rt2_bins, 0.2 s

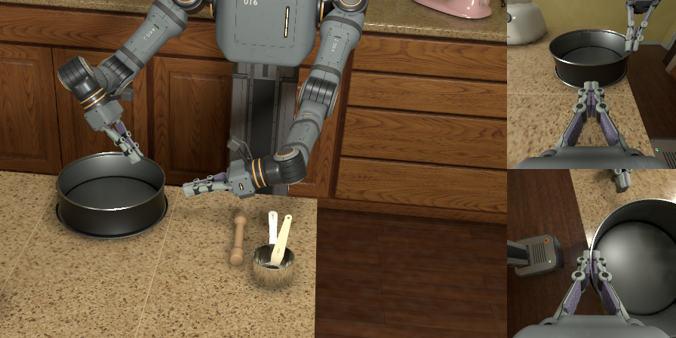R 542 -271 77, 16 60 -79, 97 -25 0, 2. L 647 -121 65, 3 -94 -34, -100 -4 0, 0. Camera 2084 86 1021, -85 -4 -53, -8 100 5

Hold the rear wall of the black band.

0 133 140 128 128 128 98 255 128 128 128 128 128 128 255
